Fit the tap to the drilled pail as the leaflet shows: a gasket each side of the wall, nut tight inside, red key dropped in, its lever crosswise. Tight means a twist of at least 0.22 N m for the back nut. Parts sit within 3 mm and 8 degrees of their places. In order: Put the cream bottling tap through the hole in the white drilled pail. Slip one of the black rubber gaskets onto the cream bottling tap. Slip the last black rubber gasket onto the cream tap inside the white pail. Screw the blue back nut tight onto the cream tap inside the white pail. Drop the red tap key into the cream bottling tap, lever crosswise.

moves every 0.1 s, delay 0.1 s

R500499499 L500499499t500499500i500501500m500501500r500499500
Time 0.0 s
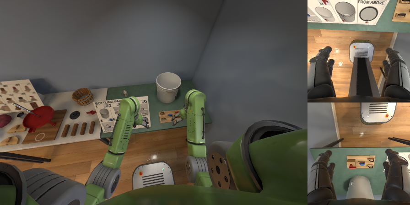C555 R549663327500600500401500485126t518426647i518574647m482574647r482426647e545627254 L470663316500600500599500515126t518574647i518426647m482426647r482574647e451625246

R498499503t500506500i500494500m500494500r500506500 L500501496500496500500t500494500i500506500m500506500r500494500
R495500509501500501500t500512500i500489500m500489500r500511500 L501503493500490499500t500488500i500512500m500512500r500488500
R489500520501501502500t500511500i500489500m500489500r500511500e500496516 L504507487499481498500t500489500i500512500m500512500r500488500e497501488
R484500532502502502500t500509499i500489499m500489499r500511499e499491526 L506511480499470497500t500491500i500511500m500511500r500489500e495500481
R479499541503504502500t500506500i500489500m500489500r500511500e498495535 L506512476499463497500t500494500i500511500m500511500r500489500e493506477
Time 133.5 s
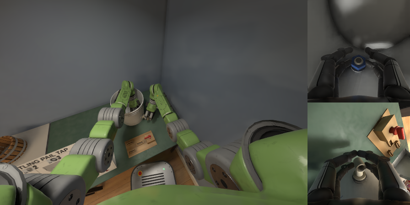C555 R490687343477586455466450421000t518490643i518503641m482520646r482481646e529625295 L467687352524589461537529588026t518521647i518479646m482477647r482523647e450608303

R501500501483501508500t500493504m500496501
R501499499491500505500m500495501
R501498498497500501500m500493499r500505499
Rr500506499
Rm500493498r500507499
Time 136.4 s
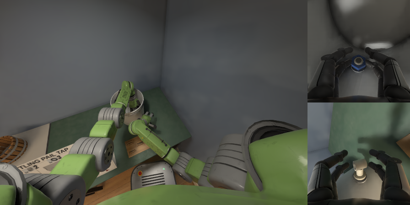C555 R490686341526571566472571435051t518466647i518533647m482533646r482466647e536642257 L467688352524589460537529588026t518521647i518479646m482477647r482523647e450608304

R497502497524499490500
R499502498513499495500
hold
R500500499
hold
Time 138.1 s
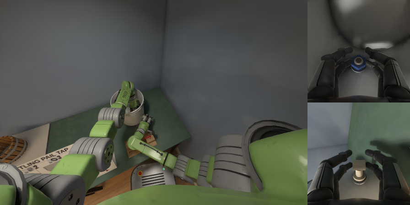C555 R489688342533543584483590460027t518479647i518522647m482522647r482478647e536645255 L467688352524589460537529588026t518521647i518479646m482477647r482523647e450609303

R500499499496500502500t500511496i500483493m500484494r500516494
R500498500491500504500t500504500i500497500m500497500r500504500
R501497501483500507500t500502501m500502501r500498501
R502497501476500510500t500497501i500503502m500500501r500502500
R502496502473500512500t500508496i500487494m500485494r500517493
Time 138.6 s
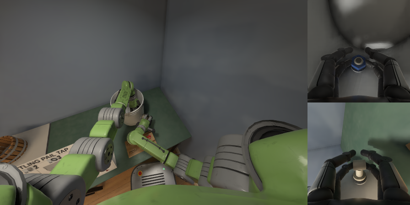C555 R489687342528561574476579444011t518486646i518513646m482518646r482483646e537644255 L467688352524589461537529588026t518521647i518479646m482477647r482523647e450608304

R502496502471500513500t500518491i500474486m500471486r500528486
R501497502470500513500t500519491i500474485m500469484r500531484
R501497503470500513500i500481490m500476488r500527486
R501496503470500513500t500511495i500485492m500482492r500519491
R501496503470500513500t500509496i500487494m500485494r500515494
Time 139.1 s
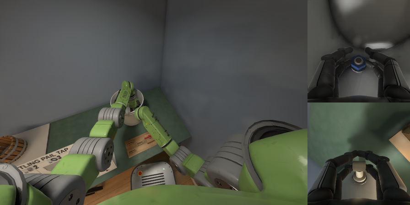C555 R490687343509595529462530412000t518493643i518503642m482507641r482493642e533640264 L467688352524589460537529588026t518521647i518479646m482477647r482523647e450608303

R501497503470500513500t500508497i500490495m500488496r500513496
R502498503471500513500t500506498i500492497m500490498r500510498
R502498503471500513500t500494504i500511505m500508506r500492506
R502498503473500512500t500494503i500511504m500509506r500490506
R501498502480501509500m500510506r500490506 L501499498
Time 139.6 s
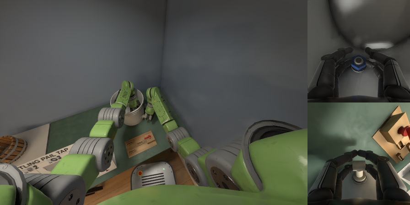C555 R490687343485595473462469413001t518490645i518507644m482509644r482491644e529631286 L467688352524589460537529588026t518521647i518479646m482477647r482523647e450608303

R501499500488501506500m500510505r500491505
R500499499494500503500r500491504
Rm500511504r500490504
R500499498m500511504
Rm500512504r500489504
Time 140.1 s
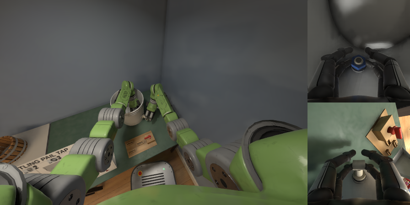C555 R490687343478588458465452420012t518486647i518514646m482511646r482488646e529626296 L467688352524589460537529588026t518521647i518479646m482477647r482523647e450609303

Rm500513504
Rr500498500
Rr500505498
Rt500497500i500502500m500506500r500505497
R500499499t500492500i500508500m500502498r500498498
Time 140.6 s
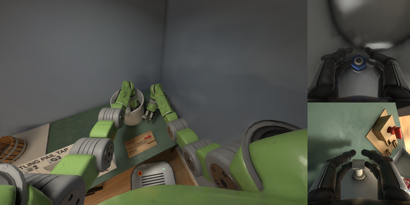C555 R490687343478588458465452419012t518486647i518514646m482523650r482481648e529626296 L467688352524589460537529588026t518521647i518479646m482477647r482523647e450609303

Rt500487500i500513500m500505497r500490498
R501498500t500484500i500517500m500510498r500482499
R501498500t500488500r500486499
R500498499503500499500r500492500
R500498498507500497500r500498500
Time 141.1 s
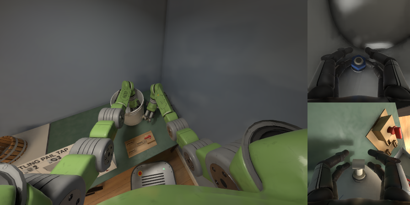C555 R490686343478588458465453419047t518468647i518531646m482532647r482467646e529626296 L467688352524589460537529588026t518521647i518479646m482477647r482523647e450609303

R499499496516500493500
R498499494526500488500
R498499492536500483500
R497499491543500481500
R497501492545500480500
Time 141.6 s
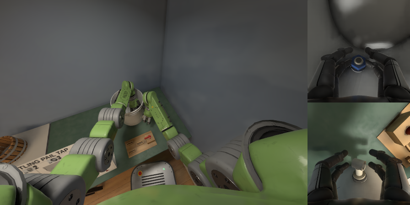C555 R490686342499600504460503408050t518467647i518533646m482533647r482466646e530634278 L467688352524589460537529588026t518521647i518479646m482477647r482523647e450609303

R498503493545500480500
R498504495544500481500
R498505496540499482500
R498504497531499487500
R498503498521499492500
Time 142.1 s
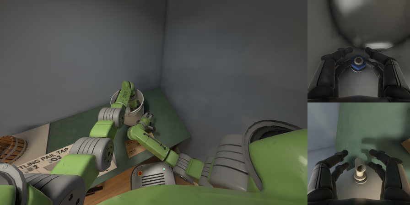C555 R489687342528563572475578442050t518467647i518533646m482533647r482466646e536643256 L467688352524589460537529588026t518521647i518479646m482477647r482523647e450609304

R499502499510499495500
R500501499503500498500
hold
hold
Rt500503500i500498500m500497500r500503500
Rt500509500i500492500m500492500r500508500
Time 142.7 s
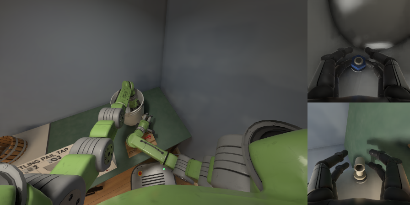C555 R489687342531550581480586454050t518467647i518533646m482533647r482466646e536644255 L467688352524589460537529588026t518521647i518479646m482477647r482523647e450609303

Rt500512500i500488500m500488500r500512500
Rt500513500i500488500m500488500r500512500
Rt500506500i500490500m500493500r500511500
Rt500505500i500495500m500495500r500505500
Rt500502500i500499500m500498500r500501500
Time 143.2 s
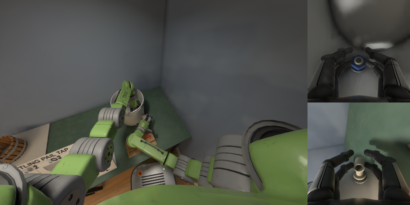C555 R489687342531551580480586454022t518481647i518519646m482521647r482480647e536644255 L467688352524589460537529588026t518521647i518479646m482477647r482523647e450609303

Rt500506498i500494498m500491497r500506498
Rt500510496i500487495m500484494r500513495
R501499499497500501500t500510495i500486494m500483493r500515494
R502498500493500503500t500496502i500503502m500497501r500501501
R502497500488500506500t500492503r500501501
R502497500484500508500m500496500
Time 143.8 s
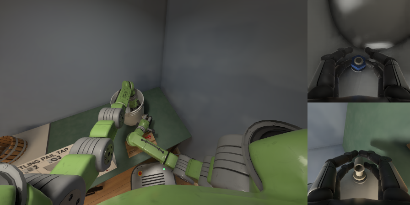C555 R489687342530555578478583449001t518491643i518508642m482520646r482482646e537644255 L467688352524589460537529588026t518521647i518479646m482477647r482523647e450609303

R502497501481500508500t500497501r500502500
R501497502479500509500m500494498r500503499
R501497502478500510500m500493498r500504499
R501497502478500510500m500492497
R501497502478500509500r500505499
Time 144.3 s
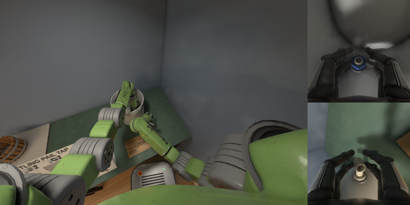C555 R489687342519583552467555424018t518483647i518517647m482521648r482481647e535642259 L467688352524589460537529588026t518521647i518479646m482477647r482523647e450609303

R502498502479500509500m500491497
R502498502479500509500m500491497r500506499
R501498502478500509500m500490497
R502498502478500509500m500490496 L500499498
R502498502479501510500m500490496r500507498
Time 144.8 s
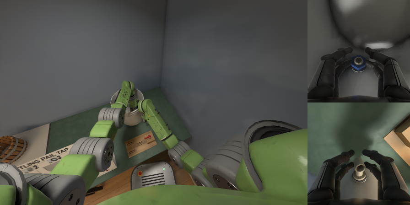C555 R489687343502599514461514409018t518483647i518517647m482520648r482480648e531637271 L467688352524589460537529588026t518521647i518479646m482477647r482523647e450609303

R502499502480501509500m500489496r500508498
R502499502481500508500m500489496
R502499501486500506500r500509497
R501499500491500504500m500488495r500510497
hold
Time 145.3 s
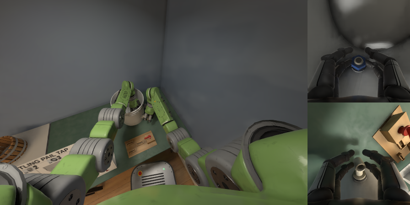C555 R490687343487597478461475411018t518483647i518517647m482519647r482480648e529631286 L467688352524589460537529588026t518521647i518479646m482477647r482523647e450609303

Rm500487495r500511497
hold
Rm500486494r500512496
Lt500498499i500502500m500521492r500479492
Rr500513496 L500499499502500499500t500495498i500506498m500513496r500487496
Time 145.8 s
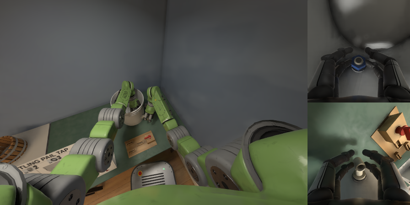C555 R489687343486596475462472412018t518483647i518517647m482519647r482480647e529631287 L467688352524589460537529588026t518521647i518479646m482477647r482523647e450609303

Rm500485494r500513496 L500499498506500497500t500490497i500513496m500516495r500484495
L499499497510500496500t500486495i500519492m500524491r500476491
Rm500484494 L499499497513500494500t500488495i500517493m500526490r500474490
Rr500514495 L499499497516500493500t500508503i500490504m500505500r500495500
Rm500484493 L499499497517500493500m500505500
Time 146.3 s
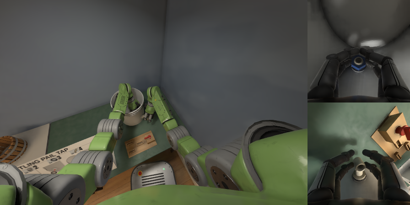C555 R489687343486596475462472412018t518483647i518517647m482519647r482481647e529631287 L467688352531592475538512592000t518508642i518495640m482476646r482524647e448617293

Rm500483493r500515495 L499499497516500493500m500506500r500493499
Rr500515495 L500499498515500493500m500508499r500491498
Rr500516495 L500499499511500494500r500489497
Rm500482493e500498502 L501499499507500496500m500509499r500488497e498513488
L501499499504500498500m500510498r500487496
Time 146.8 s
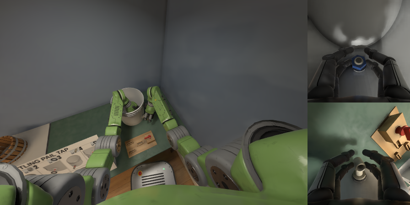C555 R490686343486596475462472412018t518483647i518517647m482519647r482481647e529630288 L467688352541591499538484591023t518519647i518481647m482476648r482525648e446628276

Rr500517494 Lm500511498r500486496
Rm500481492 L500499499m500512497r500485495
Lm500513497r500484495
Rr500518494 Lm500514497r500483494
Rm500480492 L500499499501500500500m500515496
L500499499502500500500m500516496r500482493
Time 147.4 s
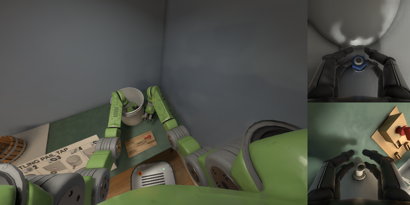C555 R490686343486596475462472412018t518483647i518517647m482519647r482481647e529630287 L467687352542591500538482591023t518519647i518481647m482476648r482525648e446630275

Rr500519493 L501499499503501501500r500481493
Rm500479491 L501498498503501501500m500517495r500480493
L500498498503501500500m500518495r500479493
Rr500519493 L500498498504501500500m500519494r500478492
Rm500478491 L501499498504501501500m500520494
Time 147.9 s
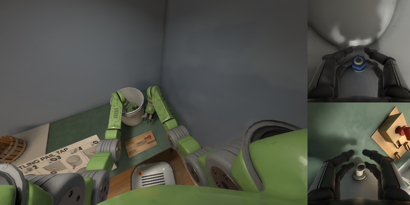C555 R490686343486596475462472412018t518483647i518517647m482519647r482481647e529630287 L467687352541591504539478589023t518519647i518480647m482476648r482524648e446631273

Rr500520493 L501499498503501501500m500521493r500477491
L500498499503501500500r500476491
Rm500477490 L500499499502501500500m500522493r500475490
Lm500523492
Rm500476490r500520492 Lm500524492r500474489
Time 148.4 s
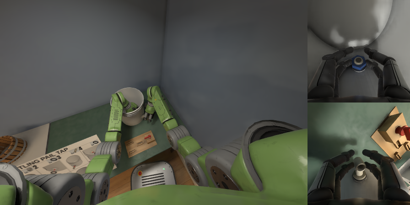C555 R490686343486596475462472412018t518483647i518517647m482519647r482482647e529630287 L467687352539592507541475588023t518519647i518480647m482476648r482524648e446632270

Rr500521492 Lm500524491r500473488
Lm500525491r500472488
Rm500475489 Lt500503500i500497500m500522491r500475489
Lt500509500i500491500m500517492r500480490
Lt500514500i500486500m500510494r500487492
Rm500474489 Lm500508495r500488492
Rr500522492 Lm500506496r500490494
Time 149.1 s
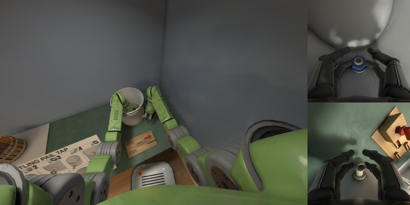C555 R489686343486596475462472412018t518483647i518517647m482519647r482482647e529630287 L467687352539592507541476588043t518530647i518471647m482476646r482525645e446632270

Rm500474488 Lm500505497r500491495
Rm500473488 L500497499m500503498r500493497
Rr500522491 Lm500502499r500495498
Lm500501500r500496499
Rm500472487 L498498499m500499500r500498499
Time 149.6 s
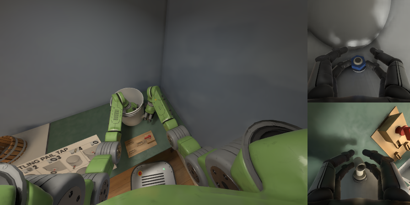C555 R489686343486596475462472412018t518483647i518517647m482519647r482482647e529630287 L467687352539592507541475588052t518534647i518466647m482474644r482525644e446632270

L497498500r500499500
L494497502499500500500m500498501r500501501
Rm500472487r500523491 L492496503497500501500m500497501r500503501
L491494504495500503500m500494502r500505502
Rm500471487 L492492504492500504500r500507502
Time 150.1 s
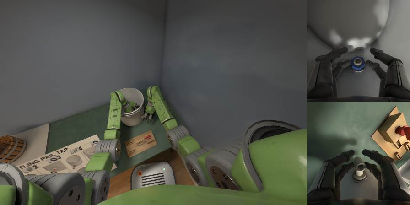C555 R490686343486596475462472412018t518483647i518517647m482519647r482482647e529630288 L464685353539592505541478589052t518534647i518466647m482471645r482527645e445631273

Rm500471486r500524490 L495493503492500504500m500496501r500506502
L497495502494500503500
L499497500497500502500
Rm500471486 Lr500501500
hold
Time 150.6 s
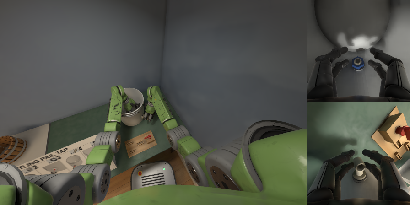C555 R490686343486596475462472412018t518483647i518517647m482518647r482481647e529630287 L462683354534594495542490590052t518534647i518466647m482466647r482533647e445626280

Rr500525489
hold
Rm500470485
L500499500
Rr500526489
Rr500526488
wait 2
Rt500495500i500506500m500475486r500521489
Rt500489500i500511500m500481488r500514491
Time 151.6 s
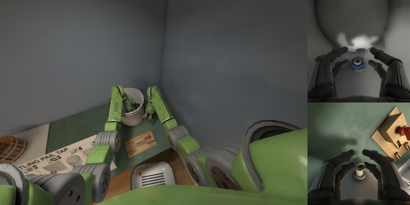C555 R490686343486596475462472412018t518483647i518517647m482518647r482482647e529630287 L462683355534594495542490590052t518534647i518466647m482466647r482534647e445626281

Rt500484500i500516500m500489491r500507493
Rt500483500i500518500m500498494r500499496
Rt500487500i500514500m500503497r500496498
Rm500507499r500493500
Rm500511501r500491501
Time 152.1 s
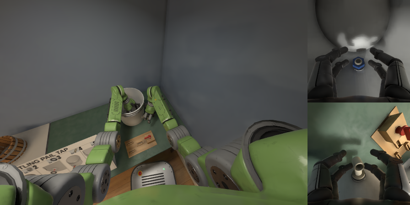C555 R490686343486596475462471412060t518462647i518537647m482519641r482477643e529630287 L462683355534594495542490590052t518534647i518466647m482466647r482534647e445626280

Rm500516504r500487503
Rm500516505r500488504
Rr500491503
Rm500506502r500495501
Rm500503500
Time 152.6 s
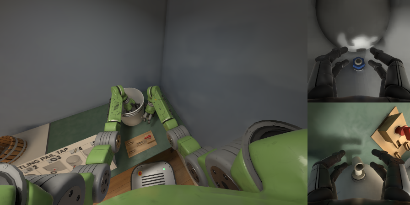C555 R490686343485596475462471412063t518460647i518539647m482539647r482461647e529630288 L462683355534594495542490590052t518534647i518466647m482466647r482534647e445626281

R502497499 L499497500500500501500
R504495497m500501500 L497494501499499503500
R508489495501500500500 L493485501498499505500
R512482493503499499500 L490474502497498507500e501491510
R513478491504495498500 L489464503498498508500e501489513
R511477489505489498500 L490457503499499507500
